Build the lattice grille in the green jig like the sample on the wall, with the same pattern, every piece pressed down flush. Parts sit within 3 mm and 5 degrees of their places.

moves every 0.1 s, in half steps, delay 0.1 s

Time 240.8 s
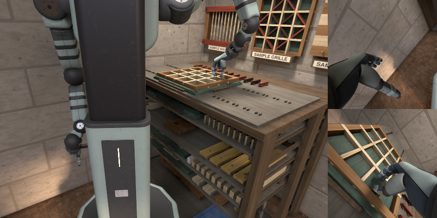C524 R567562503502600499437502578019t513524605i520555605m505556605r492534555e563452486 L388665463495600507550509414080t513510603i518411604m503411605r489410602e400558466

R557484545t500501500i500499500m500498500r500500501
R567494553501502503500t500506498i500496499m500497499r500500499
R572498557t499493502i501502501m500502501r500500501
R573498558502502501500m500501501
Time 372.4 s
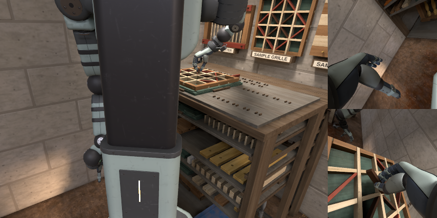C524 R541559511496600502401495515003t513531604i520546605m505546605r491536547e566457469 L423665438497600508535509407080t513510603i518411604m503411605r489410602e435558438

R493510497499498502500
R499504497
R501500498
hold
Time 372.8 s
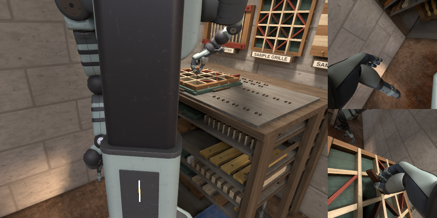C524 R540561510495600502401494514003t513531604i520546605m505546605r491536547e565459470 L423665438497600508535509407080t513510603i518411604m503411605r489410602e435558438

hold
R501498498501500498500
R501500498
R503506499500496500500
R504512500500492500500
R504512500
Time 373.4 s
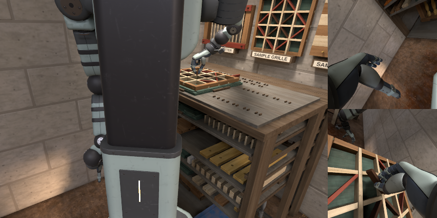C524 R540561510495600502401495513003t513531604i520546605m505546605r491536547e565459470 L423665438497600508535509407080t513510603i518411604m503411605r489410602e435558438

R500512500501498498500
R500508506504498500500
R501504509509500499500
R501504503519502497500
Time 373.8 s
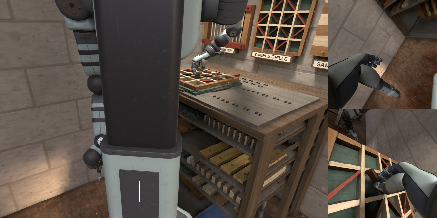C524 R541564511496600503401495509003t513531604i520546605m505546605r491536547e565462472 L423665438497600508535509407080t513510603i518411604m503411605r489410602e435558438

R501504498526502495500t501518492i498489495m500491496
R498504499521504496500
R496504498515506495500
R496502498512506496500
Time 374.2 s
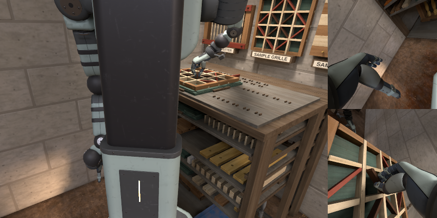C524 R540565512498599517401496511003t514531604i520546605m506546605r491536547e564460471 L423665438497600508535509407080t513510603i518411604m503411605r489410602e435558438

R496502498510506496500
hold
R499502497503502499500
R501504498
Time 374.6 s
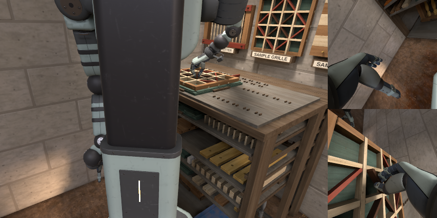C524 R540566511501597524401498514003t513531604i520546605m506546605r491536547e563458471 L423665438497600508535509407080t513510603i518411604m503411605r489410602e435558438

R502506496500498500500
hold
hold
R502506496497498501500t502523490i497488495m498489494
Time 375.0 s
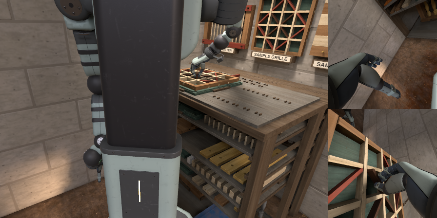C524 R540566511501597524401498514003t513531604i520546605m506546605r491536547e563458471 L423665438497600508535509407080t513510603i518411604m503411605r489410602e435558438

R503510497495496502500t504534481i496483491m497484490
R501518498t505536478i496481490m498482489
R501524498496500500500i496480490
R501530498
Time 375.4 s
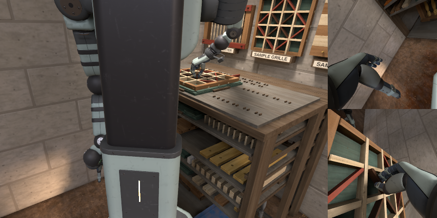C524 R540567511500597522401497512002t513532604i519546605m506545605r491536547e563460471 L423665438497600508535509407080t513510603i518411604m503411605r489410602e435558438

R501530498t506536478
R501524498
hold
hold
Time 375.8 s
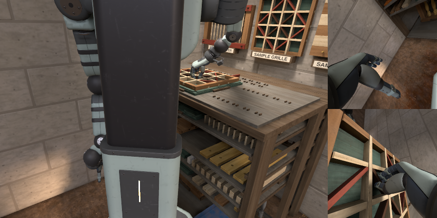C524 R540570511499598521401496512001t513531604i519546605m505545604r491536547e564463472 L423665438497600508535509407080t513510603i518411604m503411605r489410602e435558438

R501506498
R499500497t504529485i497485493m499486492
R499500497t501511497i499495498m500495498
Rt499500500i499500500m499500500
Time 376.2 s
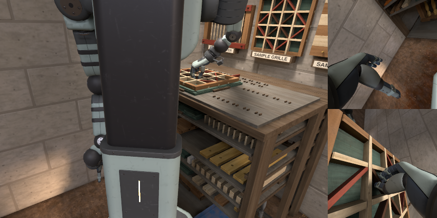C524 R540570511499598521401497512002t513531604i521545605m505545605r491536547e564463472 L423665438497600508535509407080t513510603i518411604m503411605r489410602e435558438

R500500496499500497500t499500500i498501500m499501500
Ri499501500
Rt500500499m500501499
Rt500498499i499503500m500503500
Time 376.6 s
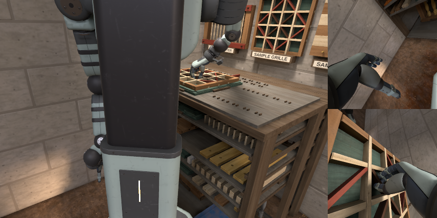C524 R540570511500598520401498512006t513529605i520547605m505547605r491536547e563462472 L423665438497600508535509407080t513510603i518411604m503411605r489410602e435558438

Rt500496499i500506499m500507500r500499502
Rt500496500i500506500r500499504
Rt500498500r500499504
R499496497t500500501r501499505
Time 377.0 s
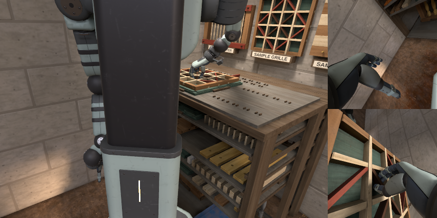C524 R540570511500598520401498512014t512525604i519552605m505552605r491535549e563462472 L423665438497600508535509407080t513510603i518411604m503411605r489410602e435558438

R499488497i501500500r501499504
R499476497
R501460498r500500502
R507450503500504500500
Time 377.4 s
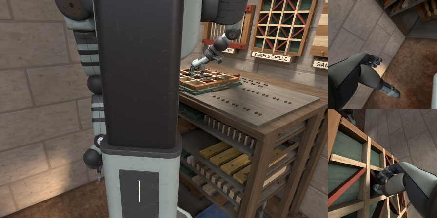C524 R540567511500598520401498512016t512525605i520554605m505554605r492534554e563460471 L423665438497600508535509407080t513510603i518411604m503411605r489410602e435558438

R533454516500514500500
R561466531500522500500
R578480543500528500500
R586492548501534498500
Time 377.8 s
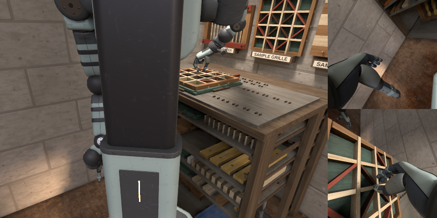C524 R547558515502598520402498522016t512525605i520554605m505554605r492534555e566454467 L423665438497600508535509407080t513510603i518411604m503411605r489410602e435558438

R590498550501536498500
R590498550501534498500
R588498549501534498500
R588498549501536498500
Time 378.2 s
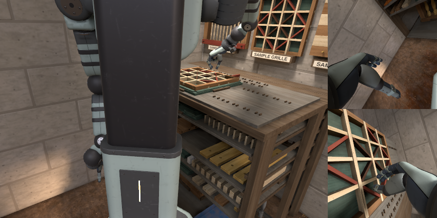C524 R567557526508598519411499546016t512525605i520554605m505554605r492534555e574458465 L423665438497600508535509407080t513510603i518411604m503411605r489410602e435558438

R588498549501534498500
R586500548501534498500
R581506546501532498500
R573512543501528498500
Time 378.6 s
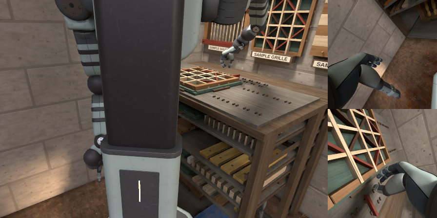C524 R588557536514598515427500568016t512525605i520554605m505554605r492534555e581467464 L423665438497600508535509407080t513510603i518411604m503411605r489410602e435558438

R557522534501524498500
R540528525503518499500
R521528513502510501500
R507522503
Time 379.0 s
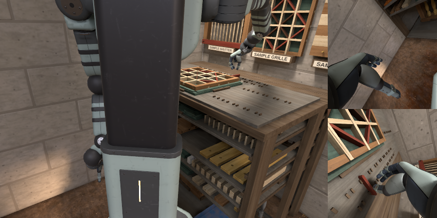C524 R602562544517598512440500580016t512525605i520554605m505554605r492534555e584480465 L423665438497600508535509407080t513510603i518411604m503411605r489410602e435558438

R500512500
R496502498501500498500
hold
hold
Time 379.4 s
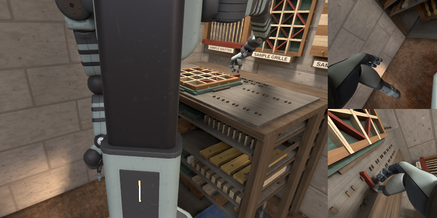C524 R603566545517598512442500581016t512525605i520554605m505554605r492534555e584485466 L423665438497600508535509407080t513510603i518411604m503411605r489410602e435558438

R499504497
R500512500
R500522500
R498526499t500502500i500498500m500499501
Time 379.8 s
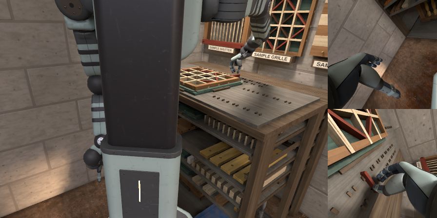C524 R603567545517598512442500581016t512525605i520554605m505554605r492534555e584487466 L423665438497600508535509407080t513510603i518411604m503411605r489410602e435558438

R496522498t500506500i500495500m500496501
R496516498
Rt500506500i500495500m500494500
Rt500505500i500495500m501494500
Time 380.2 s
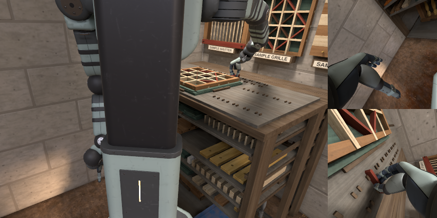C524 R604573545517598512442500581008t513529605i520550605m505551606r492534555e584493466 L423665438497600508535509407080t513510603i518411604m503411605r489410602e435558438

Rt500500499i499499500m500494500
Rt501506498i499497499m500497498
Rt501515494i498495497m499495496r500500498
Rt502522491i498492496m499493495
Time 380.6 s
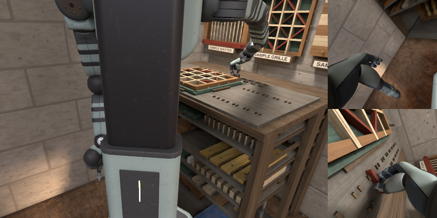C524 R604573545517598512442500581005t513529605i520547606m505547606r492534555e584493466 L423665438497600508535509407080t513510603i518411604m503411605r489410602e435558438

Rt502522491i498491496m500491495r500500497
R497486497t503520492
R497474497r500500498
R497458497r500500498
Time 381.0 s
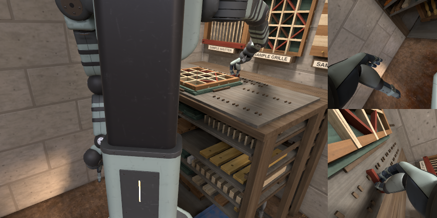C524 R604572545517598512442500581003t512532604i519547605m506547605r492534553e584492466 L423665438497600508535509407080t513510603i518411604m503411605r489410602e435558438

R493448495501502498500t502520492r500500498
R475442483500508500500
R452446470498512504500m498491495r500500498
R431460457498518506500e477400486
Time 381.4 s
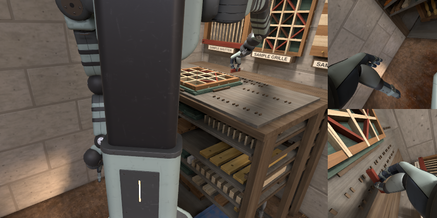C524 R601562544517598512444500583003t513532604i520547605m507547605r492534550e583478466 L423665438496600508535509407080t513510603i518411604m503411605r489410602e435558438

R418478447498522506500
R411492442498524506500r500501498
R411498444498524506500
R411500444498524506500
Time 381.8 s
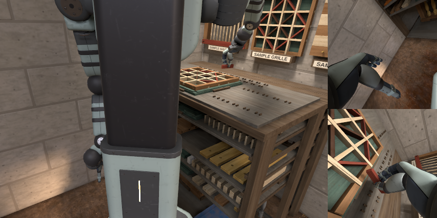C524 R584557534514599509458498591003t513532604i520548605m505547605r492534548e577458463 L423665438497600508535509407080t513510603i518411604m503411605r489410602e435558438

R411500444497522507500
R411500444499522508500r500501499
R412500446500524506500
R412500446500524506500
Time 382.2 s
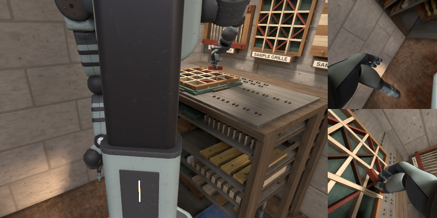C524 R564557523510599506475497597003t513532604i520548605m505547605r492535547e569448462 L423665438497600508535509407080t513510603i518411604m503411605r489410602e435558438

R412500446500522506500
R414498447500522506500e436486513
R415500448501524507500e423490514
R420500452502522505500e412496514
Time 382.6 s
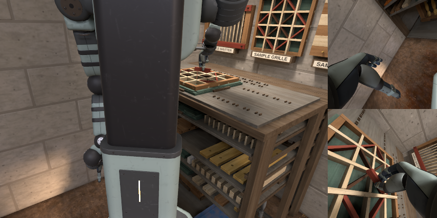C524 R544557511506600504492496600003t513532604i520548605m505547605r492536546e556443464 L423665438497600508535509407080t513510603i518411604m503411605r489410602e435558438

R429502456502520505500e405500511
R443506464502516505500e415506508
R457512474501512503500e430514508
R476514484501508503500
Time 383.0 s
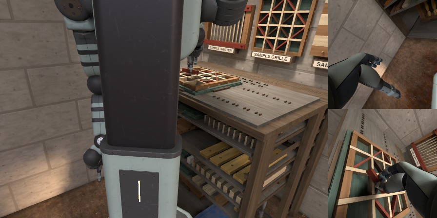C524 R528558502503600505507495600003t513532604i520548605m505547605r492536546e537443466 L423665438497600508535509407080t513510603i518411604m503411605r489410602e435558438

R490514492
R499510497
hold
R501498498
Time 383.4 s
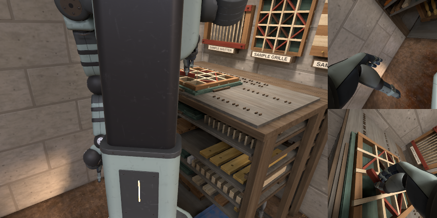C524 R524561500502600505510494599003t513532604i520548605m505547605r492536546e531446468 L423665438497600508535509407080t513510603i518411604m503411605r489410602e435558438

hold
hold
hold
R503500499
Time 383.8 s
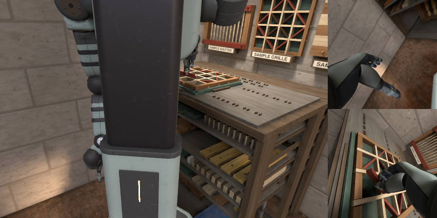C524 R524561500502600505510494599003t513532604i520548605m505547605r492536546e531446468 L423665438497600508535509407080t513510603i518411604m503411605r489410602e435558438

hold
R503500499t501520492i499491497m499491496
hold
hold
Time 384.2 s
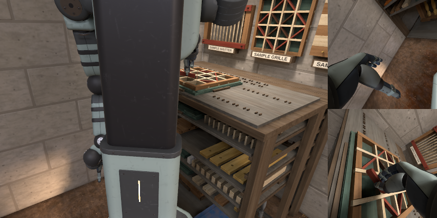C524 R525561501502600505510494599003t512533604i520548605m505548605r492536546e531446468 L423665438497600508535509407080t513510603i518411604m503411605r489410602e435558438

hold
R498504495499502502500
R494510493498504504500
R495512496
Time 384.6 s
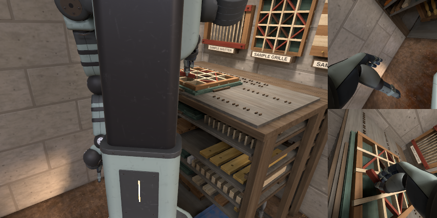C524 R524562500501600505511495599003t512533604i521548605m505548606r492536546e531446468 L423665438497600508535509407080t513510603i518411604m503411605r489410602e435558438

R501512498
R508508497501500498500
R513504495499502493500
R506504496497502481500e473512502
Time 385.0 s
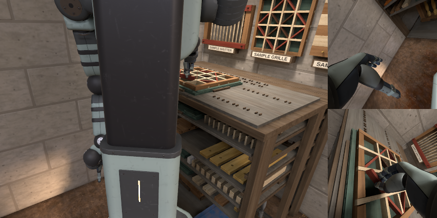C524 R525564500501600505512495599003t512533604i521548605m505548606r492536546e530449469 L423665438497600508535509407080t513510603i518411604m503411605r489410602e435558438

R498506499498502473500e464520505
R499506502496504477500
R501504503497506486500e485514505
R501502503497506490500e499512508
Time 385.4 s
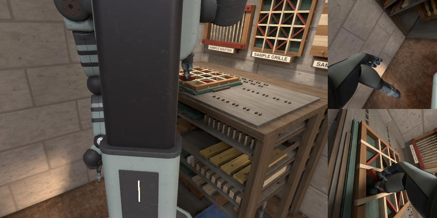C524 R525565500517599501514496599003t513533605i521548605m505548606r492536546e524452470 L423666438497600508535508407080t513510603i518411604m503411605r489410602e435558438

R501500503497506492500
R500502500498504495500e502508505
R498502499500502496500e511512509
R499504497501500498500e515512511
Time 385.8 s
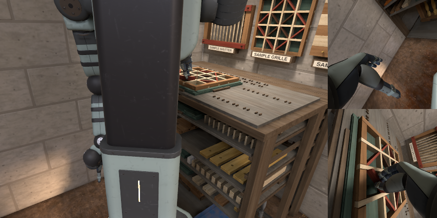C524 R525566500522598499518497598003t512533605i521548605m505548606r492536546e523454471 L423666438497600508535508407080t513510603i518411604m503411605r489410602e435558438

R499504497499498502500e514510508
R500502496499498502500e509504504
Re504502502
R499502497
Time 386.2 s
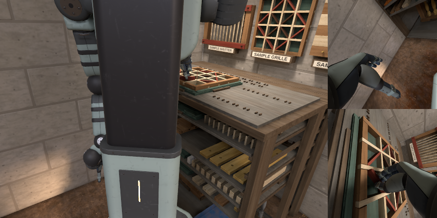C524 R524566500522598499517497599003t512533605i521548605m505548606r492536546e526455472 L423665438497600508535509407080t513510603i518411604m503411605r489410602e435558438

hold
Rt503523489i497489496m500488494r500500501
R500504496501498503500t505534479i496483492m499482489
R500508496503496503500t506537477i496481491m499481488
R499516497502496505500t506537476i497479489m498480487
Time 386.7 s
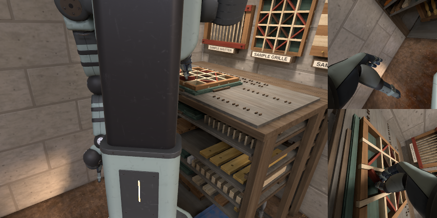C524 R524566500521598500516497599002t512534604i518548605m506548605r492536547e526456472 L423665438497600508535509407080t513510603i518411604m503411605r489410602e435558438

R501522498500498506500m498480488
R501526498
R499526497
R499518497
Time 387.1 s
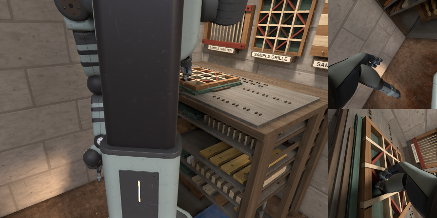C524 R524570500519598501515496599001t512533604i519547605m505547605r492536547e527458474 L423665438497600508535509407080t513510603i518411604m503411605r489410602e435558438

hold
hold
R501506498
R501500498t505530483i498485493m499486492
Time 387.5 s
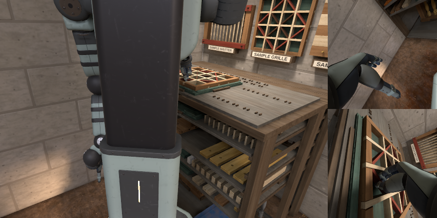C524 R524570500519598501515496599001t512533604i519547605m505547605r492536547e527459474 L423665438497600508535509407080t513510603i518411604m503411605r489410602e435558438

Rt501511496i499495498m500495498
Rt499500500i499500500m501500500
Ri498501500m501501500
Rt500500499i499501500m500501500
